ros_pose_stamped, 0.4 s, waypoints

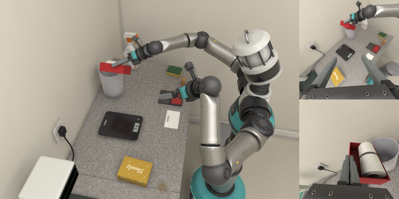R 684 -134 308, 87 19 -45, -17 -75 -64, 1. L 367 126 427, 57 -46 -68, -68 -73 -9, 80. Camera 314 850 1152, 13 -67 -73, -98 -19 1
right_pose: {position: {x: 0.6844, y: -0.1337, z: 0.3077}, orientation: {x: -0.815, y: 0.248, z: -0.456, w: 0.256}}
right_gripper: {position: 0.0012}
left_pose: {position: {x: 0.3673, y: 0.1256, z: 0.4274}, orientation: {x: 0.846, y: -0.354, z: 0.384, w: 0.108}}
left_gripper: {position: 0.0800}

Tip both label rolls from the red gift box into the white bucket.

right_pose: {position: {x: 0.7446, y: -0.1104, z: 0.2997}, orientation: {x: -0.815, y: 0.241, z: -0.438, w: 0.294}}
right_gripper: {position: 0.0000}
left_pose: {position: {x: 0.3671, y: 0.1260, z: 0.4272}, orientation: {x: 0.846, y: -0.354, z: 0.384, w: 0.109}}
